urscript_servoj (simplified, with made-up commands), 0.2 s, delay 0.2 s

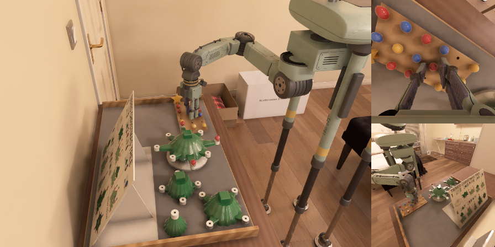R joints 82 95 -84 123 98 -92 12, 604 -135 48, 0 1 -100, -50 87 1, 30. Torso joints 598. Base. Camera 798 901 756, -13 -80 -59, -99 16 0
servoj([1.4238, 1.6614, -1.4593, 2.1434, 1.7134, -1.6134, 0.2099])
rq_move(190)
set_torso([0.598])
set_base([0.000, 0.000, 0.0000])

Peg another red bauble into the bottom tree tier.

servoj([1.4244, 1.6592, -1.4624, 2.1466, 1.7074, -1.6111, 0.2118])
rq_move(229)
set_base([0.000, 0.000, -0.0002])
